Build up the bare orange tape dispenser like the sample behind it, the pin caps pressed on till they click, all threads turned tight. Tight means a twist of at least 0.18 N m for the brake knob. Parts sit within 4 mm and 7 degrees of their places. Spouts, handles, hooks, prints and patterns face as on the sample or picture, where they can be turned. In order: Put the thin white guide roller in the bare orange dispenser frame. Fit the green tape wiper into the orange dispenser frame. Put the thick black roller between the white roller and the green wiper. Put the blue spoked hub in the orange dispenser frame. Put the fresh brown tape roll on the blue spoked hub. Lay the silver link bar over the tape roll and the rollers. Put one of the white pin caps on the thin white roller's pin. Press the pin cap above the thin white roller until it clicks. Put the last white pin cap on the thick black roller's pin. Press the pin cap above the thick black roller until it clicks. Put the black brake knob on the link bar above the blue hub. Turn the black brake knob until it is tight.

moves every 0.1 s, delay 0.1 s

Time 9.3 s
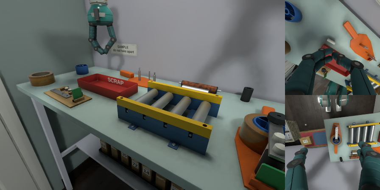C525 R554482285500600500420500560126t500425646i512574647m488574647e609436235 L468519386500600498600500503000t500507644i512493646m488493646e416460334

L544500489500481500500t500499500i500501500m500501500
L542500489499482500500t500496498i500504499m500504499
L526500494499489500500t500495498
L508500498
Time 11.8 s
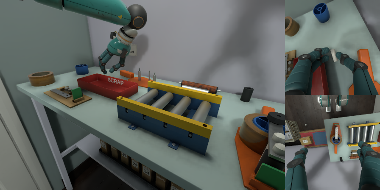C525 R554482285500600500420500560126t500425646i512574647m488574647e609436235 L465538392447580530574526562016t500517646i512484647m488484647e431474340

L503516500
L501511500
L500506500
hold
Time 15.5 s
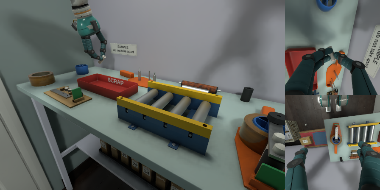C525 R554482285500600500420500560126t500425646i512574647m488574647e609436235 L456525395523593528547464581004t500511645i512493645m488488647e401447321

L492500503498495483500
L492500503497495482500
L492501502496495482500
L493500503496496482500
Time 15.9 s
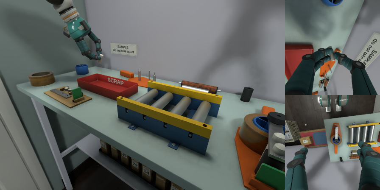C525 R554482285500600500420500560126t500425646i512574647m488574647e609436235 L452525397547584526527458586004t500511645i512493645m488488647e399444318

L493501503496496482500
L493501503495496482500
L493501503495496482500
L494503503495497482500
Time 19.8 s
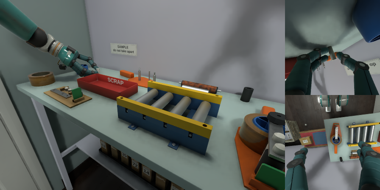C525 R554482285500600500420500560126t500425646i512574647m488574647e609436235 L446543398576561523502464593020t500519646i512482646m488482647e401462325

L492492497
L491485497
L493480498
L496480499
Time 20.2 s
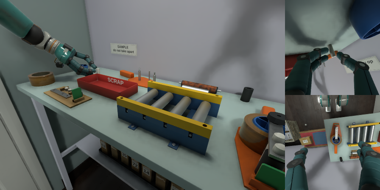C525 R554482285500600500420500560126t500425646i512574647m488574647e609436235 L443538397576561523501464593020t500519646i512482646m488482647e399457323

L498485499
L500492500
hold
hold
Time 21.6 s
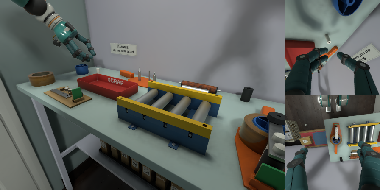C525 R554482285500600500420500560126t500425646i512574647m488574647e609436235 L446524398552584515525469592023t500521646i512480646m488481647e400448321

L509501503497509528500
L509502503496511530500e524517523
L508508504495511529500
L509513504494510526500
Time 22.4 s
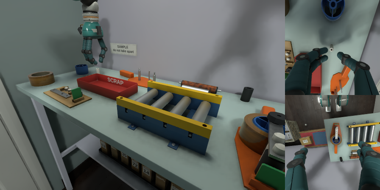C525 R552482284500600500421500561126t500425646i512574647m488574647e607436234 L450532400498600501555500583023t500521646i512480646m488481647e416462335

L500504500
hold
hold
hold
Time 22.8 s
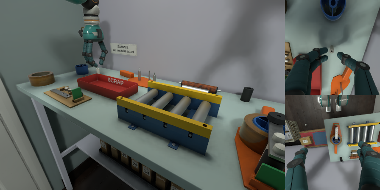C525 R554482285500600500420500560126t500425646i512574647m488574647e609436235 L451533400498600501554500584023t500521646i512480646m488481647e417461335

hold
L500509500t500495500i500505500m500505500
L500518501499500499500
L500519500
L500514500t500496499m500504499
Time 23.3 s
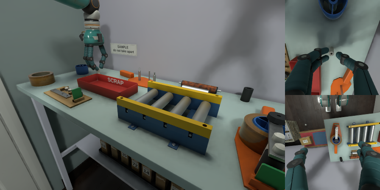C525 R554482285500600500420500560126t500425646i512574647m488574647e609436235 L451539400499600500555501584014t500516646i512485646m488485647e417464335

L500507500t500499500m500501500
L500502500
Lm500499500
Lt500496500i500504500m500505500
Lt500495500i500505500m500506500
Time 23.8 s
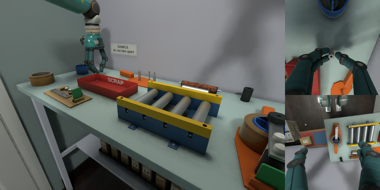C525 R554482285500600500420500560126t500425646i512574647m488574647e609436235 L451541400499600500555501584013t500515645i512485646m488486647e418465335

Lt500495500
Lt500495500i500505500m500506500
Lt500500499i500505500m500501499
Lt500497498i500502499m500503498
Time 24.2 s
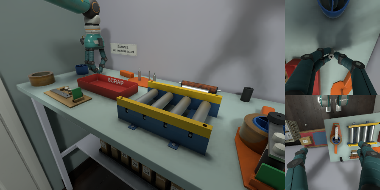C525 R554482285500600500420500560126t500425646i512574647m488574647e609436235 L451540400499600500554501584004t500511646i512489647m488491648e418465335

Lt500494497i500503498m500505497
Lt500494498i500501499m500504499
Lt500496499m500503499
Li500502499
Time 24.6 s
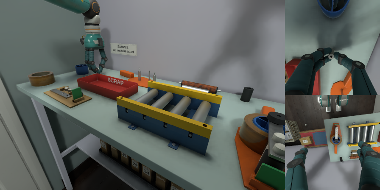C525 R554482285500600500420500560126t500425646i512574647m488574647e609436235 L451540400499600500554501584003t500511645i512490647m488491647e418465335

hold
hold
L500489500
L500476500
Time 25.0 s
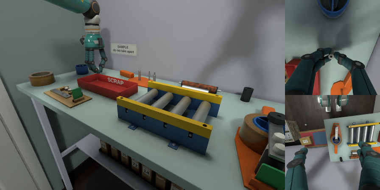C525 R554482285500600500420500560126t500425646i512574647m488574647e609436235 L451540400499600500555501584004t500511645i512490646m488491647e417464335

L503462499500501500500
L509455496500502500500
L522462490500504500500
L537476483500507501500
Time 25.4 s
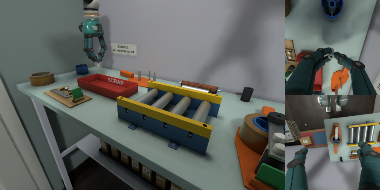C525 R554482285500600500420500560126t500425646i512574647m488574647e609436235 L456522398499600500557500582004t500511645i512490646m488491647e416458334

L546489480499509501500
L549497479499510501500
L550500479499510501500
L550500479500509501500e525503511
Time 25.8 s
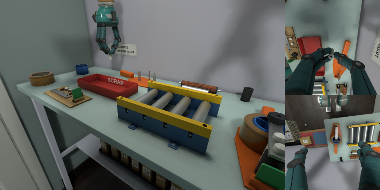C525 R554482285500600500420500560126t500425646i512574647m488574647e609436235 L474519390498600500567501574004t500511645i512490646m488491647e423459337

L550500479499509501500
L549501479499510501500
L548503479499510501500
L545506480499508500500
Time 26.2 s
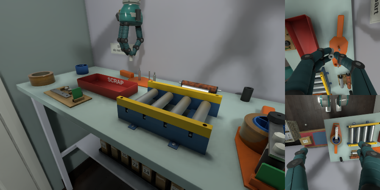C525 R554482285500600500420500560126t500425646i512574647m488574647e609435235 L496519381496600500577503563004t500511645i512490646m488491647e436462342

L532512486500506500500
L518515493500504500500
L507512497
L501507499
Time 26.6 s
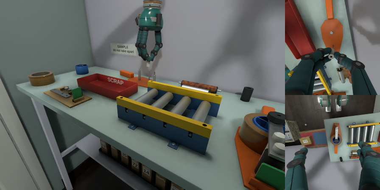C525 R554482285500600500420500560126t500425646i512574647m488574647e609435235 L508524375495600500582504557004t500511645i512490646m488491647e443465343

L500503500
hold
hold
hold
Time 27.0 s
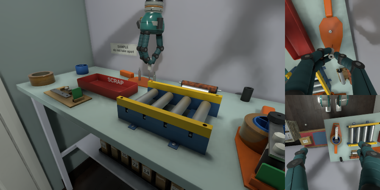C525 R554482285500600500420500560126t500425646i512574647m488574647e609435235 L508525375496600500582504557004t500511645i512490646m488491647e443465343

L499500500
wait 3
L500501500
L500502500
L499503500499500499500
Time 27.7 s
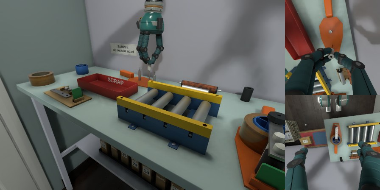C525 R554482285500600500420500560126t500425646i512574647m488574647e609435235 L508525375496600500582504557004t500511645i512490646m488491647e443466343

L499504500
L500504500
L500504500
hold
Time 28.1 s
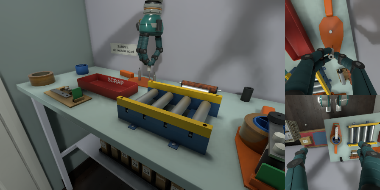C525 R554481285500600500420500560126t500425646i512574647m488574647e609435235 L508526375497600499582504557003t500511645i512490646m488491647e442466343

L500503500
hold
hold
L500500500
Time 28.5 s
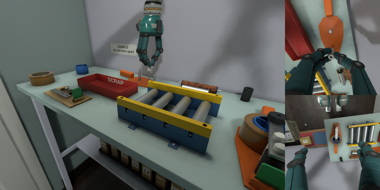C525 R554482285500600500420500560126t500425646i512574647m488574647e609436235 L508527375497600499582503557003t500511645i512490646m488491647e442466343

L500498500
L500497500
L500496500
hold
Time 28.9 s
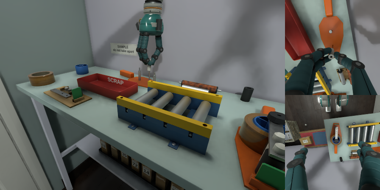C525 R554482285500600500420500560126t500425646i512574647m488574647e609435235 L508525375497600499582504557003t500511645i512490646m488491647e442466343

hold
L500499500
hold
L500500500
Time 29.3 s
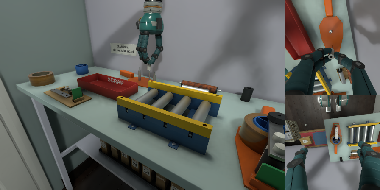C525 R554482285500600500420500560126t500425646i512574647m488574647e609435235 L508525375497600499582504557003t500511645i512490646m488491647e442465343

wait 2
L500501500
L500501500501500500500
L500502500m500502500
L500502500501500499500
L501502500
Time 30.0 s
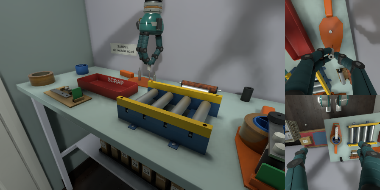C525 R554482285500600500420500560126t500425646i512574647m488574647e609435235 L508526375497600500582503557004t500511645i512490646m488491647e442466343

L501502500
L501504500
L500504500
L499504500
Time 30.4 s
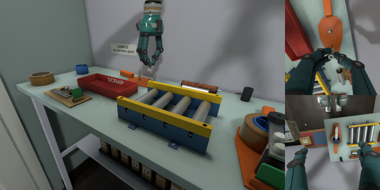C525 R554481285500600500420500560126t500425646i512574647m488574647e609435235 L508527375498600500582502557003t500511645i512490646m488491647e442466343

hold
hold
hold
L500501500
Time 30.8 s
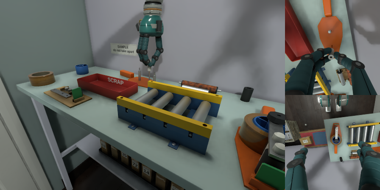C525 R554482285500600500420500560126t500425646i512574647m488574647e609436235 L508527375498600500582502557003t500511645i512490646m488491647e442466343

L500499500
L500497500
L500496500
L500497500
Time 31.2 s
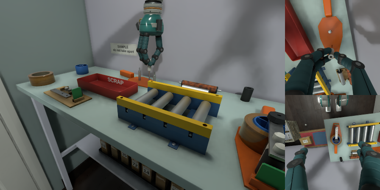C525 R554482285500600500420500560126t500425646i512574647m488574647e609435235 L508525375497600500582502557003t500511645i512490646m488491647e442466343

hold
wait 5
L500501499499500500500m500503498
hold
L500501500499500500500
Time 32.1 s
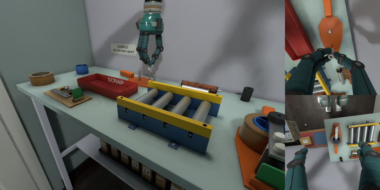C525 R554482285500600500420500560126t500425646i512574647m488574647e609435235 L508526375497600499582503557003t500511645i512490646m488491647e442466343

L500501500
L500502500499500500500
L500502500
L500503500
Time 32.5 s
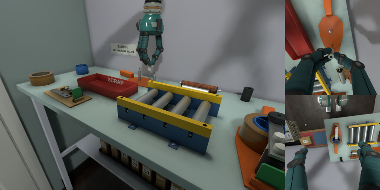C525 R554482285500600500420500560126t500425646i512574647m488574647e609435235 L508526375497600498582503557003t500511645i512490646m488491647e442466343

L500504500
hold
hold
L499501500
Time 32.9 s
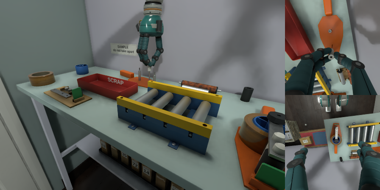C525 R554482285500600500420500560126t500425646i512574647m488574647e609436235 L508527375498600498582503557003t500511645i512490646m488491647e442466343

L499499500
L500497500
L500496500
L500497500
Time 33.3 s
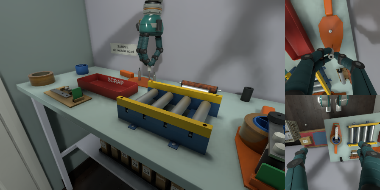C525 R554482285500600500420500560126t500425646i512574647m488574647e609435235 L508526375497600498582503557003t500511645i512490646m488491647e442466343

L500498500
hold
hold
hold
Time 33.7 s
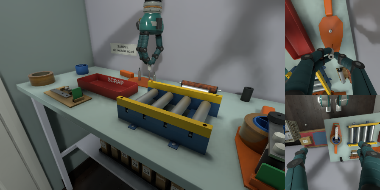C525 R554482285500600500420500560126t500425646i512574647m488574647e609435235 L508525375497600498582503557003t500511645i512490646m488491647e442466343

hold
L500501500
L500501500501500500500
hold
L500500500501500500500
L500501500
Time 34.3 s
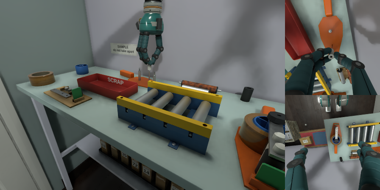C525 R554482285500600500420500560126t500425646i512574647m488574647e609435235 L508525375497600499582502557003t500511645i512490646m488491647e442466343

L500501500501500500500
hold
L500500500501500500500
hold
